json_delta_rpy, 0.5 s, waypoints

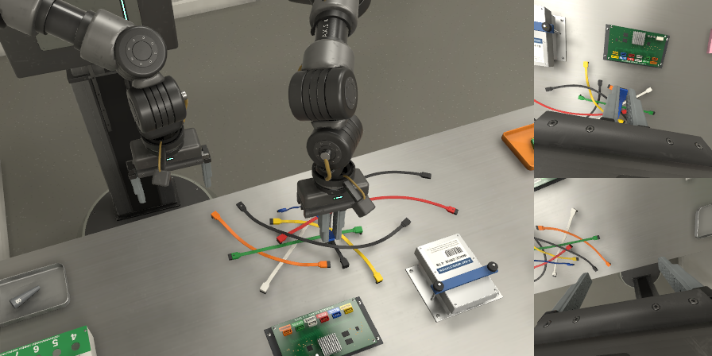R 522 89 240, 0 0 -100, 0 -100 0, 110. L 677 336 206, 20 -2 -98, -3 -100 1, 13. Camera 1162 69 1047, -59 18 -78, 29 96 0

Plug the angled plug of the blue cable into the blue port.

{"right": {"position": {"x": -0.1, "y": 0.9, "z": 0.1}}, "left": {"position": {"x": 56.1, "y": 2.1, "z": -120.0}, "rotation": {"roll": 0.2, "pitch": -0.6, "yaw": 1.8}, "grip": 0.00}}
